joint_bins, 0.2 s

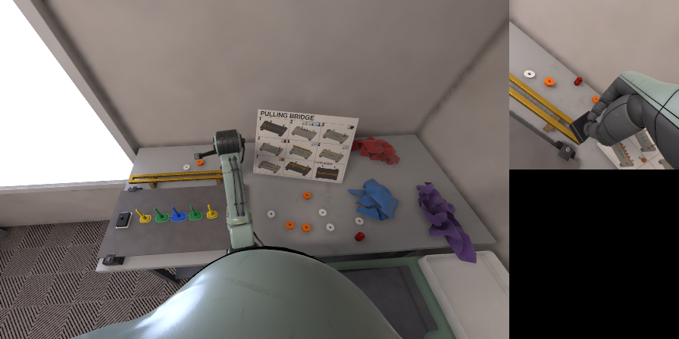R joints -21 20 111 -2 -93 2, 623 218 170, 2 0 -100, 95 31 2, 0, tips 21 44 148, 22 67 150, 8 54 76, -14 52 68. Torso joints 715. Base. Head 10 53. Camera 104 13 828, 60 10 -80, 17 -98 0

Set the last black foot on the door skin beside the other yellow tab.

132 105 162 142 117 113 0 128 128 128 128 128 128 128 128 128 128 128 128 128 128 128 128 128 128
